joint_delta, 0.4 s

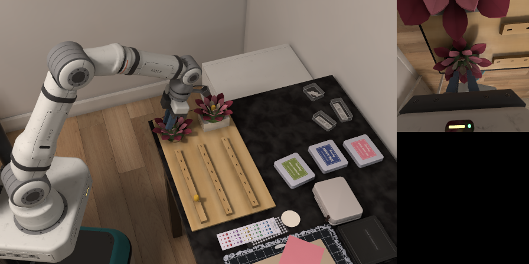R joints -37 27 97 5 75 -169, 428 296 63, -30 -13 -94, 41 -91 -1, 19. Torso joints 290. Base. Camera 642 -741 1258, -7 64 -76, 100 9 -2

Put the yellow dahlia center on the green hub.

R501498491499511500494 B500500500
